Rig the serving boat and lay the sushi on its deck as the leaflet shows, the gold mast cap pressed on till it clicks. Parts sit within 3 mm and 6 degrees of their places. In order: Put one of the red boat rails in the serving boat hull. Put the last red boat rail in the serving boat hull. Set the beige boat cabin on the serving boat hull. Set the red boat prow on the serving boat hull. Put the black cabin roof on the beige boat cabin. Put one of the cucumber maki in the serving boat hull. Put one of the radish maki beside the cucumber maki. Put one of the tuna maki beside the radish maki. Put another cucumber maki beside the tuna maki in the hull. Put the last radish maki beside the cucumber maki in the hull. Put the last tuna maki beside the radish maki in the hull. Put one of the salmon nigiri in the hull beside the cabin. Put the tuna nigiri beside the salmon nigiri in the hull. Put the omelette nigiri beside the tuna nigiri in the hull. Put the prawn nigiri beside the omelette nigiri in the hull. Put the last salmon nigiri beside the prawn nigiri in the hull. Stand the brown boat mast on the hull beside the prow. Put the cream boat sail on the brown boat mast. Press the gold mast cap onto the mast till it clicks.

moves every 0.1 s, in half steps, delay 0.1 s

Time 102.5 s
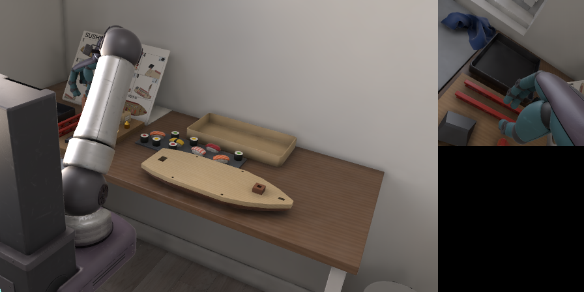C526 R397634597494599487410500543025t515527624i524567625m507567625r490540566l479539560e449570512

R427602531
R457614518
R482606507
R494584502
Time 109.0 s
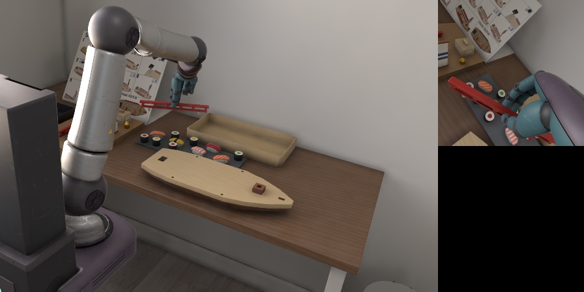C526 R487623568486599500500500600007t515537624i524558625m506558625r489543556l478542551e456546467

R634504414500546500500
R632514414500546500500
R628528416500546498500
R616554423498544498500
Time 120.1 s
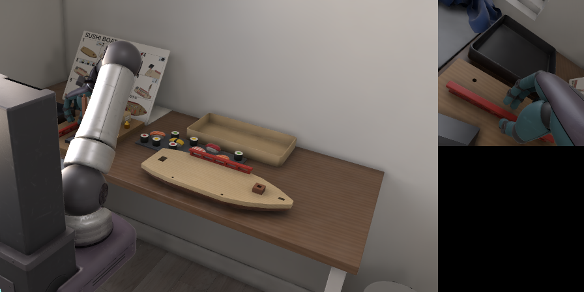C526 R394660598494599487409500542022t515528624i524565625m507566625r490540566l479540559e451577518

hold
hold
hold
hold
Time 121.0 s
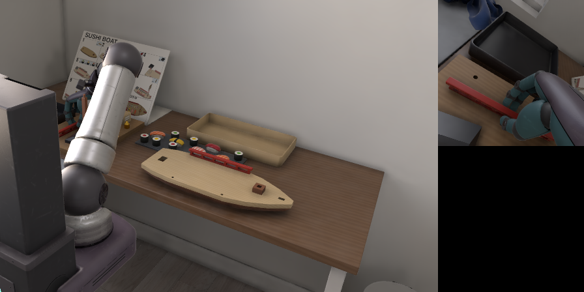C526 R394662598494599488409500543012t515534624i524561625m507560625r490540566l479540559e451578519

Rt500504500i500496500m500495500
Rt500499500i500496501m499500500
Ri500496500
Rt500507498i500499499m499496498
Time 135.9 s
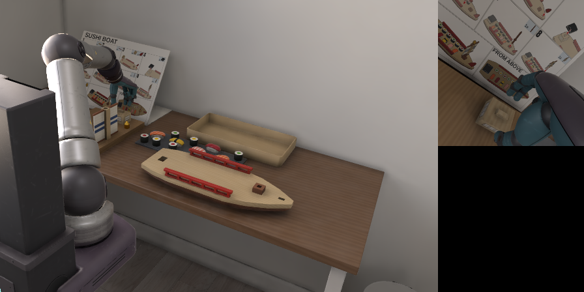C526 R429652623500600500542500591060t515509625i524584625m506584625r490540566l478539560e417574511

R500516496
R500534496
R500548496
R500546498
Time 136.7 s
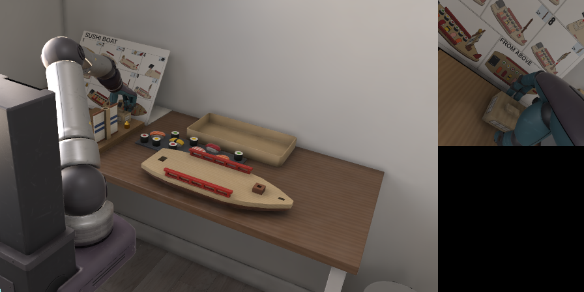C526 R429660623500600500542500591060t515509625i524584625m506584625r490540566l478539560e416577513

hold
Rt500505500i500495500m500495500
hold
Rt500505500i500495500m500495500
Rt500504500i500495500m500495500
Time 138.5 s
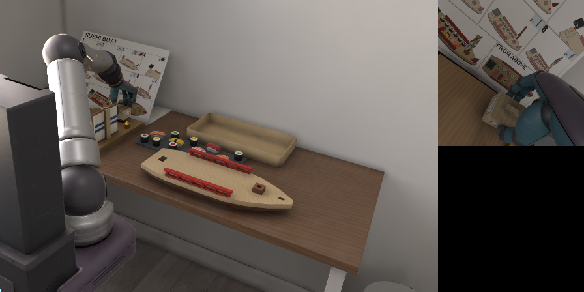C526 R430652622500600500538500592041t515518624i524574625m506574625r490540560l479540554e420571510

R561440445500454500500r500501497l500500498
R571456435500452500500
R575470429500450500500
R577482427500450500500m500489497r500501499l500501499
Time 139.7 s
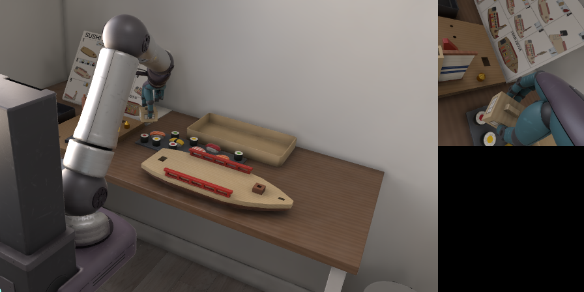C526 R461642590500600500464500593041t515518624i524574625m506574625r490542556l478542551e463554485

R548498402500450500500e538492452
R544498400500450500500e528492455
R539500398500450502500
R535500397500450502500
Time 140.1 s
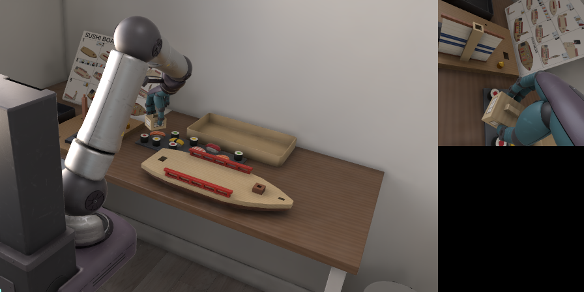C526 R468642575501600500441500580040t515518624i524574625m506574625r490542556l478541551e468552477

R533504395500450502500
R531506395500450500500
R531516397498450500500
R528526403498452500500
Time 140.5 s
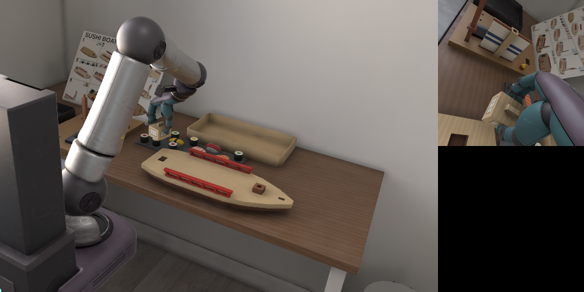C526 R473643560500600501422500562040t515518624i524574625m506574625r490542556l478542551e470551471

R521538423498460500500
R514542447500472500500
R507532468
hold
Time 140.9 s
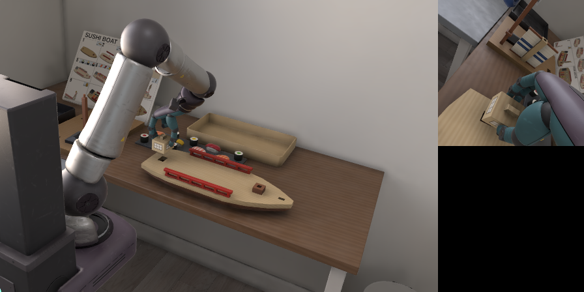C526 R477648548500600500411500545040t515518624i524574625m506574625r490542556l478541551e474552469

hold
hold
hold
hold
hold
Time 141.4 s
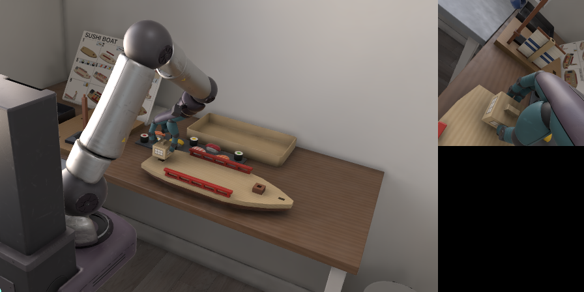C526 R477650547500600500410500543040t515518624i524574625m506574625r490542556l478541551e474552469

R500500500
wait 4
R496500500498498498500
R496500502
R496504502
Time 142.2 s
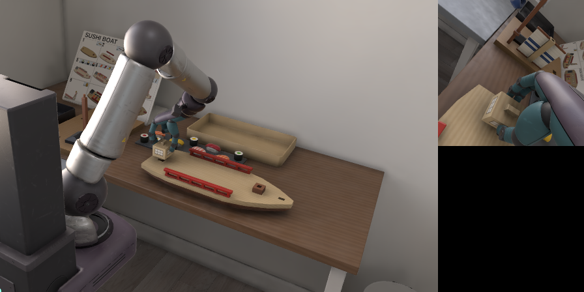C526 R477650547501600500410501543040t515518624i524574625m506574625r490542556l478541551e474552470

R498508500500500498500
R498512500
R498514498
R500514498
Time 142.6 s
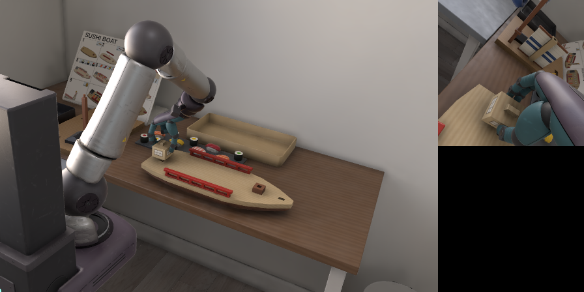C526 R477651548502600500410502543040t515518624i524574625m506574625r490542556l478541551e474553471

R500514498
R500512498
R500512498
R500508498
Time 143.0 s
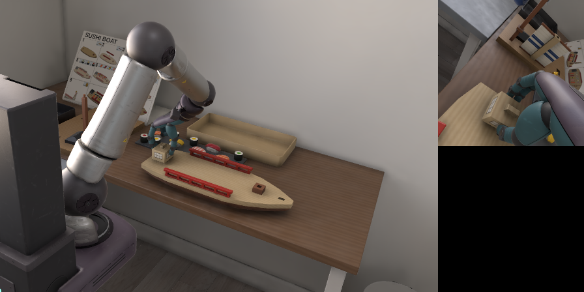C526 R476654548502600500410502543040t515518624i524574625m506574625r490542556l478541551e475553471

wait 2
Rt501517497i499491499m500492498
Rt500506500i500497500m500497500
Rt500499500i500501500m500501500
Rt500497500i500503500m500503500
R500502498t500495500i500505500m500505500
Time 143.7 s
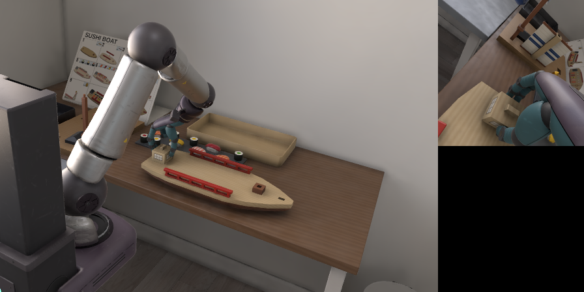C526 R477654548502600500410502543045t515516625i524576625m506576625r490542556l478541551e476553471

Rt500493500i500508500m500508500r500500503l500499504
Rt500495500i500506500r500499504l500499503
Rm500504500r500498507l501498506
Rm500501500r500499504l500499503
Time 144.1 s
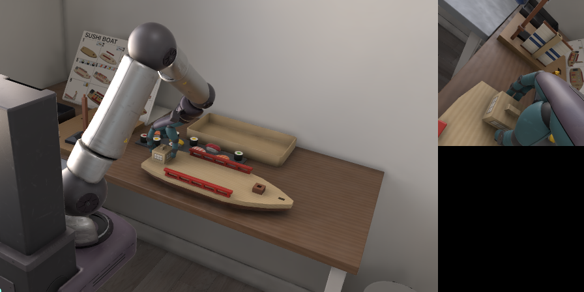C526 R477655548502600500410502543058t515510625i524583625m506583625r490541560l478540554e476554471

Rr500500504
Rr500500502l500500502
hold
Rr500500502
Rl501500502
Rr500500502
Rr500499501
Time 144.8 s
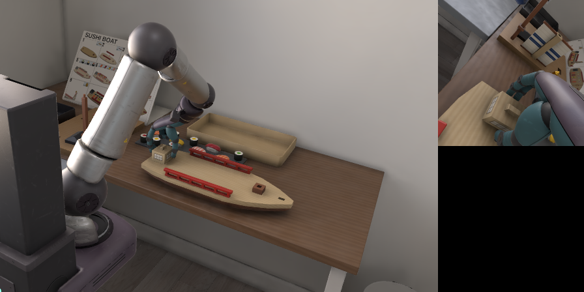C526 R477655548502600500410502543058t515510624i524583625m506583625r490541566l479539559e476554471

hold
R500496498
R500480498
R500464498
R500448498
R500444500
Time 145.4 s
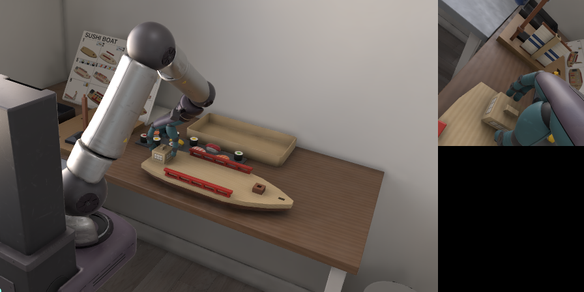C526 R477652548502600500410502543058t515510624i524583625m506583625r490540566l479539560e474552470

R498458498
hold
R500490498
hold
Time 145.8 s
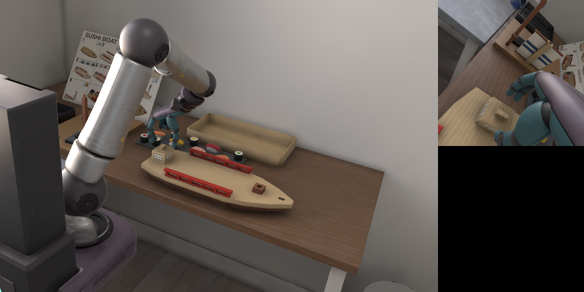C526 R476646548502600500410502543058t515510624i524583625m506583625r490540566l479539560e472551469

hold
hold
R488496505498510500500t500506500i500494500m500494500
R473492511498520502500t500512500i500488500m500488500
R461488516498534502500t500512500i500488500m500488500
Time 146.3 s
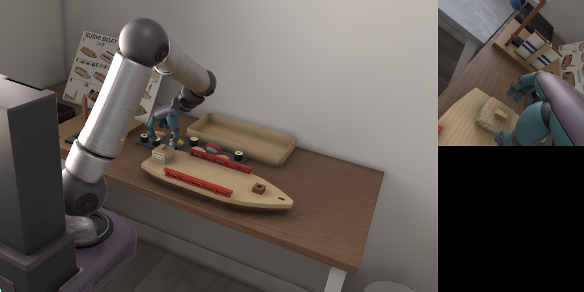C526 R476645548502600499411502545053t515513625i524580625m506580625r490540566l479539560e471551468

R457488518498542502500t500511500i500493500m500490500
R457488520496548502500t500504499m500498499r500500499
R457488522496550504500t500502500i500497500m500497500r499500500
R457488522498552504500t500504499i499496499m500497499r500500499
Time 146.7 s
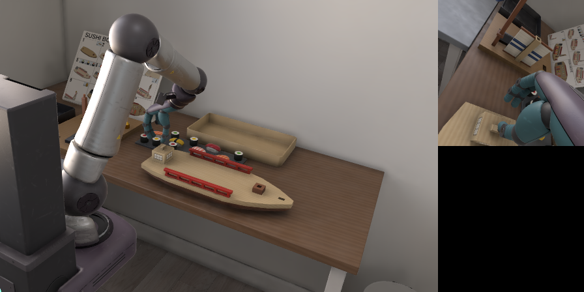C526 R469644551500600497422502563031t515524624i524571625m506570625r490540566l479539560e465548466

R457486520498552504500t501512497i499493498m500493498r500500498l500500498
R457486522498554504500t500503500i500498500m500499500r500501500l500499500
R457486520498552506500t501508499i500496500m500497500r500501499l500500498
R457488522500552506500t499494502i501503502m500503502r500500501l500500501
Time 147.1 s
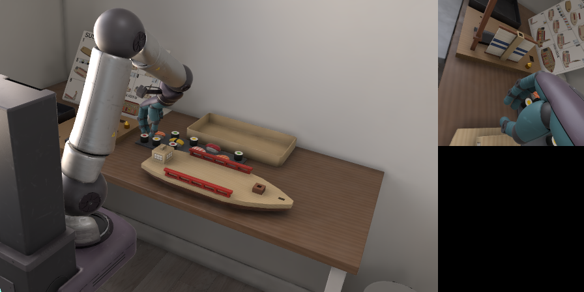C526 R463642555497600495443502582020t516531623i523565624m506565624r490540565l479539559e458546463

R459488522500552506500i500503501r500500501
R459488522500552504500
R459486522500554504500
R457486522500554504500
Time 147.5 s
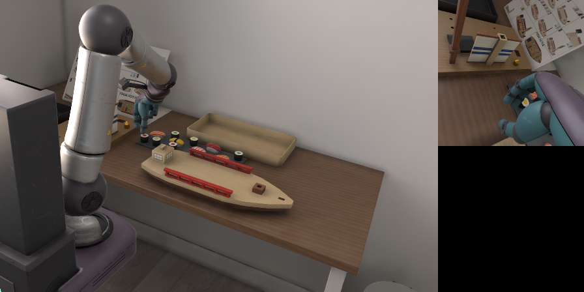C526 R456640558493600496467501595026t515526625i524568626m506568625r490540566l479539559e452545461

R459486524500552506500
R459486524500552506500
R459486524502552506500
R459486524502554506500
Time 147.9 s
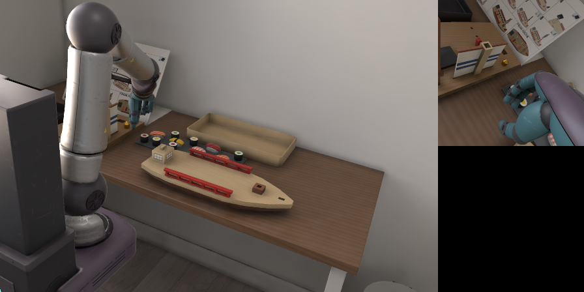C526 R450639562490599498495502600027t515526625i524568626m506568625r490541566l479539559e448544459

R459486526502554506500
R461486526502554506500
R461486528504554504500
R463486526504554504500
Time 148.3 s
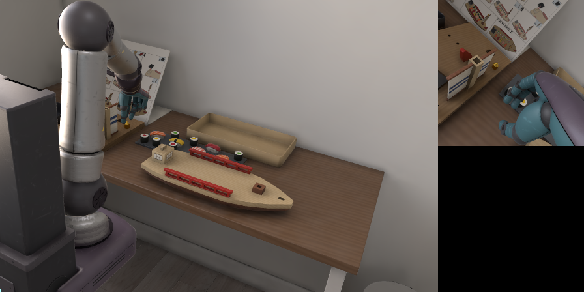C526 R443637566487599501523502597027t515526625i523568626m506568625r490541566l479539559e445544460

R463486528504554504500
R463484530504554504500
R463486530504554504500
R465486530506554504500
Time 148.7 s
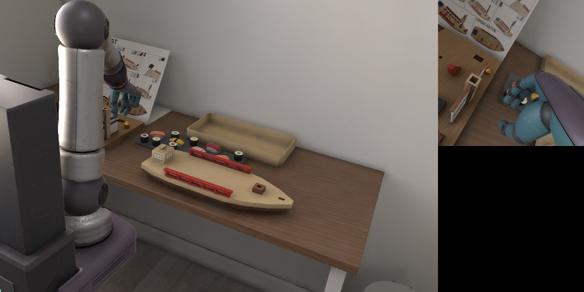C526 R437635571486599506549501587027t515526625i523568626m506568625r490541566l479539559e442545464

R467486531506554504500
R467486531506552504500
R467486533506552504500
R467486533506552504500
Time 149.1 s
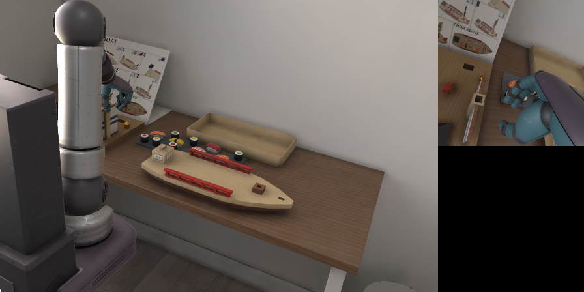C526 R432633576486598513571501570027t515526625i523568626m506568625r490541566l479539559e439546471

R466488535504554502500
R468488535504554502500
R470488537504554502500
R470488537506552502500
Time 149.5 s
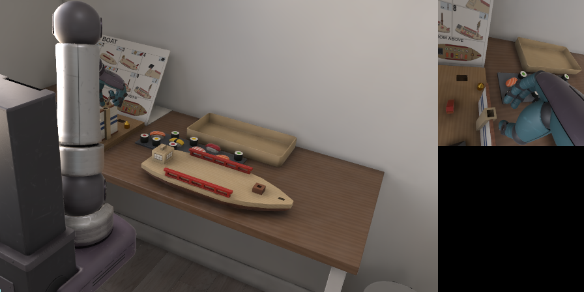C526 R427631582489598518588501548027t515526625i523568626m506568625r490541566l479539559e435549480

R470488537506552502500
R470490537506552500500
R472494539506552500500
R472496539506552500500
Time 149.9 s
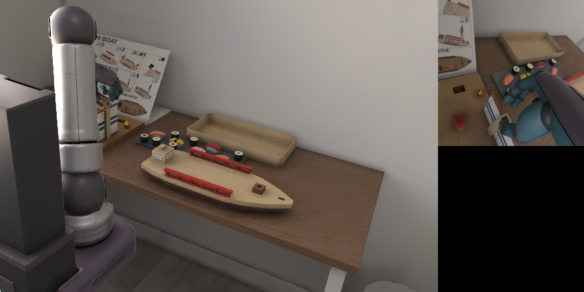C526 R422630589494597524598500521027t515526625i523568626m506568625r490540566l479539559e428554490

R472500539506552500500
R472504539506552500500
R472510539506552498500
R472516537506552498500
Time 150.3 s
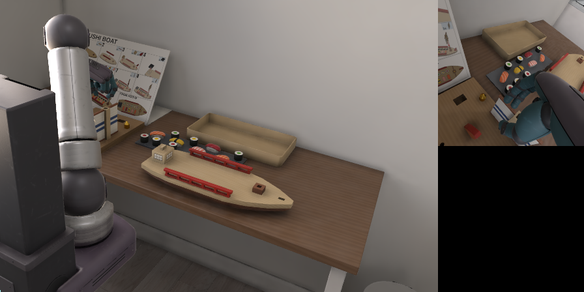C526 R418630595501596527600500493027t515526625i523568626m506568625r490540566l479539559e421563501

R474522535506552498500
R479530529504550498500
R481538525504544498500
R485558517504532500500
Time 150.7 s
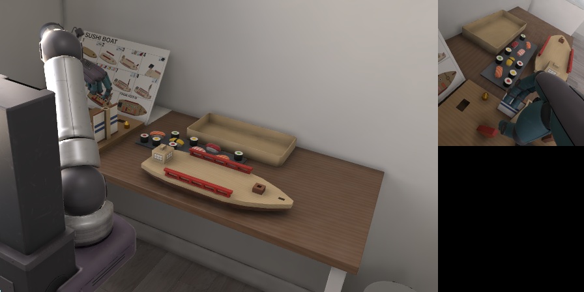C526 R415633601510595528594500466027t515526625i523568626m506568625r490540566l479539559e414577513

R489574514
R494578506502508500500
R498570504
R500548500
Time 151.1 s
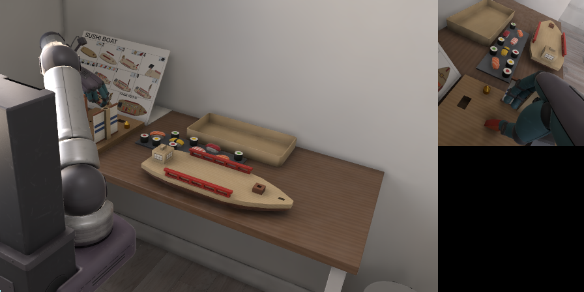C526 R413644603513595528590500456027t515526625i523568626m506568625r490540566l479539559e412584517

R502526498
hold
hold
hold
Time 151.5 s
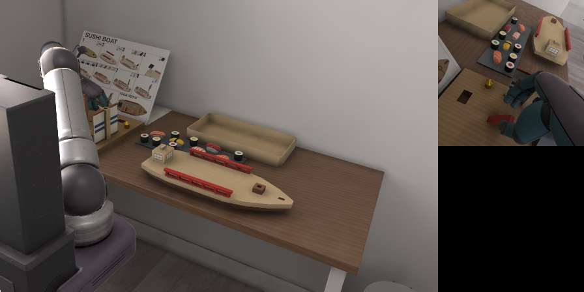C526 R413649603514595528590500456027t515526625i523568626m506568625r490540566l479539559e412585518

R500498498
R500500498
R500512498
R500526498500498500500
R500544498
R500554498
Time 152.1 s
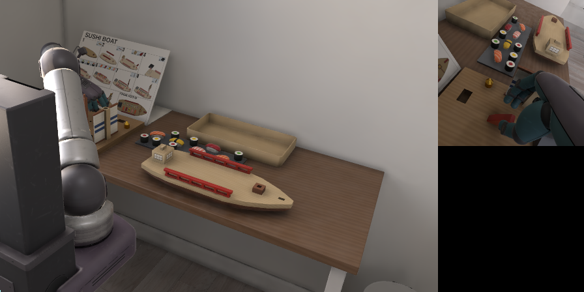C526 R413651603514595528590500457027t515526625i523568626m506568625r490540566l479539559e411586518

R500552496
R500542496e504514510
R500526496
hold
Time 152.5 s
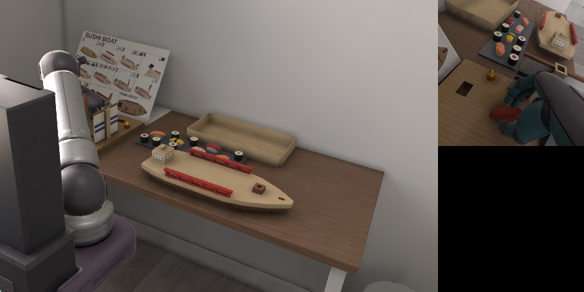C526 R413659603514595528590500457027t515526625i523568626m506568625r490540566l479539559e411588520

hold
hold
hold
R502498498t500506500i500494500m500495500
hold
